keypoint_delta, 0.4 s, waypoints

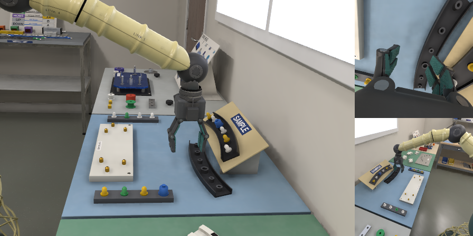R 56 453 1002, 0 100 0, 99 0 16, 75. Camera 1391, 2 35 94, 100 -6 0

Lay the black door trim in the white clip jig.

R534511533510499503489499496
